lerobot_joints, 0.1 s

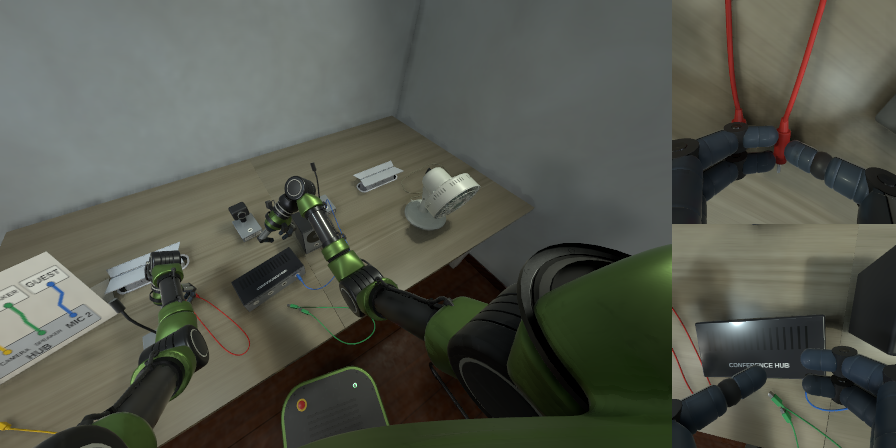R joints -16 32 80 52 -102 96, 619 52 959, 9 22 -97, 39 -90 -17, 26, tips 0 -22 129, 12 21 130, -12 21 131. L joints 19 29 56 -34 -99 -68, 566 448 764, 4 -3 -100, -68 74 -5, 5, tips 0 9 129, 12 -13 130, -12 -13 130. Torso joints 629. Base. Camera 109 -19 1629, 60 -18 -78, -28 -96 0
{"right_j1.pos": -16.2, "right_j2.pos": 32.3, "right_j3.pos": 79.5, "right_j4.pos": 52.0, "right_j5.pos": -101.6, "right_j6.pos": 95.7, "right_grip.pos": 21, "right_thumb_x.pos": 0.0, "right_thumb_y.pos": -22.3, "right_thumb_z.pos": 129.5, "right_index_x.pos": 11.5, "right_index_y.pos": 21.3, "right_index_z.pos": 130.4, "right_middle_x.pos": -11.5, "right_middle_y.pos": 21.3, "right_middle_z.pos": 130.8, "left_j1.pos": 19.2, "left_j2.pos": 28.9, "left_j3.pos": 56.0, "left_j4.pos": -34.3, "left_j5.pos": -99.2, "left_j6.pos": -67.7, "left_grip.pos": 4, "left_thumb_x.pos": 0.0, "left_thumb_y.pos": 9.1, "left_thumb_z.pos": 128.9, "left_index_x.pos": 11.5, "left_index_y.pos": -13.0, "left_index_z.pos": 130.2, "left_middle_x.pos": -11.5, "left_middle_y.pos": -13.4, "left_middle_z.pos": 130.3, "t1.pos": 629.2, "forward.pos": 0.0, "left.pos": 0.0, "turn_left.pos": 0.0}

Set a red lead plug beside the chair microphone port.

{"right_j1.pos": -16.3, "right_j2.pos": 32.2, "right_j3.pos": 79.7, "right_j4.pos": 52.0, "right_j5.pos": -101.6, "right_j6.pos": 95.7, "right_grip.pos": 21, "right_thumb_x.pos": 0.0, "right_thumb_y.pos": -22.2, "right_thumb_z.pos": 129.6, "right_index_x.pos": 11.5, "right_index_y.pos": 21.4, "right_index_z.pos": 130.3, "right_middle_x.pos": -11.5, "right_middle_y.pos": 21.4, "right_middle_z.pos": 130.8, "left_j1.pos": 19.0, "left_j2.pos": 28.0, "left_j3.pos": 63.4, "left_j4.pos": -35.3, "left_j5.pos": -104.7, "left_j6.pos": -71.4, "left_grip.pos": 0, "left_thumb_x.pos": 0.0, "left_thumb_y.pos": 7.2, "left_thumb_z.pos": 127.1, "left_index_x.pos": 11.5, "left_index_y.pos": -11.5, "left_index_z.pos": 129.1, "left_middle_x.pos": -11.5, "left_middle_y.pos": -12.0, "left_middle_z.pos": 129.4, "t1.pos": 629.5, "forward.pos": -0.1, "left.pos": 0.0, "turn_left.pos": 0.0}
